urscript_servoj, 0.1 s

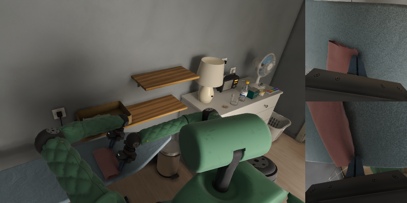R joints 76 32 -94 115 -104 60 83, 635 79 4, 0 42 -91, 0 -91 -42, 2. L joints 93 19 -113 86 84 -91 -113, 832 68 4, 0 42 -91, 0 -91 -42, 2. Torso joints 725. Base. Camera -119 344 975, 72 -45 -53, -50 -86 4
servoj([1.3248, 0.5569, -1.6394, 2.0007, -1.8067, 1.0483, 1.4503]) # right
rq_move(250) # right
servoj([1.6207, 0.3324, -1.9754, 1.4973, 1.4675, -1.5836, -1.9648]) # left
rq_move(250) # left
set_torso([0.725])
set_base([0.000, 0.000, 0.0000])

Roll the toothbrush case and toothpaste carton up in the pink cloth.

servoj([1.3239, 0.5600, -1.6390, 2.0012, -1.8057, 1.0472, 1.4472]) # right
rq_move(255) # right
servoj([1.6199, 0.3271, -1.9735, 1.4949, 1.4685, -1.5865, -1.9620]) # left
rq_move(255) # left
set_base([0.000, 0.000, 0.0001])
